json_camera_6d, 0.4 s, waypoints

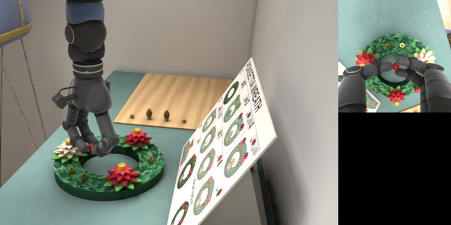R -171 85 805, -4 92 40, -74 -29 60, 5, tips 0 -16 158, 15 12 160, -15 12 160. Base. Camera 476, 3 -92 -40
{"arm": {"position": [-0.171, 0.085, 0.805], "rotation": [-0.669, 0.275, -0.690, -0.742, -0.294, 0.602], "gripper": 0.005, "thumb": [0.000, -0.016, 0.158], "index": [0.015, 0.012, 0.160], "middle": [-0.015, 0.012, 0.160]}, "base": [0.000, 0.000, 0.000]}

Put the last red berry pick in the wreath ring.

{"arm": {"position": [-0.179, 0.112, 0.767], "rotation": [-0.642, 0.275, -0.716, -0.765, -0.284, 0.577], "gripper": 0.000, "thumb": [0.000, -0.014, 0.157], "index": [0.015, 0.010, 0.159], "middle": [-0.015, 0.010, 0.159]}, "base": [0.000, 0.000, 0.000]}
